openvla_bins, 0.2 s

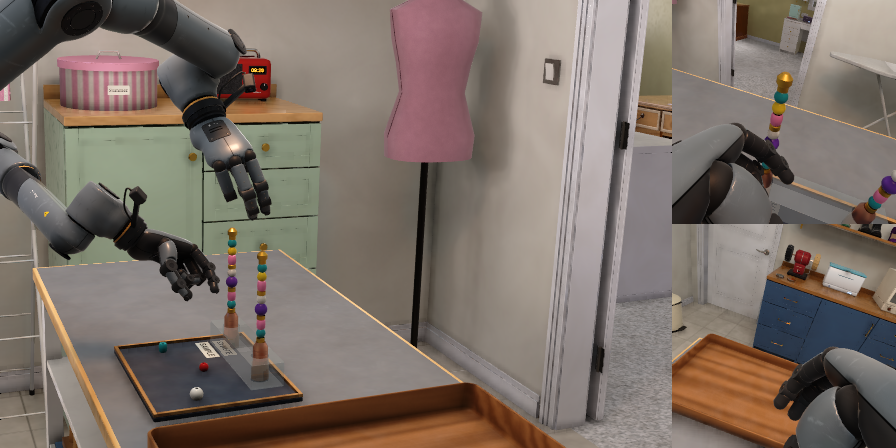R -122 -31 1438, 29 90 33, 32 23 -92, 38, tips 17 20 124, 26 74 125, 6 74 125, -13 40 67. L -235 112 1653, 51 81 -29, -56 6 -83, 26, tips 16 -18 123, 26 -75 125, 6 -44 75, -13 -40 67. Base. Camera 640, 4 -97 -23

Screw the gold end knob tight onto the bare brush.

done
